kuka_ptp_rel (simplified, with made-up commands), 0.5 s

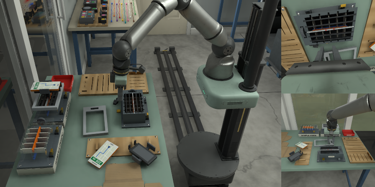R joints -8 41 31 83 -25 60 -134, 579 275 946, 6 0 -100, 3 100 0, 27. Torso joints 487. Base. Camera 571 1276 1674, -7 -81 -58, -100 8 1

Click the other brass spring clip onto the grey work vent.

PTP_REL {A1 0.21, A2 5.54, A3 -0.67, A4 -2.94, A5 0.08, A6 -0.03, A7 -1.61}
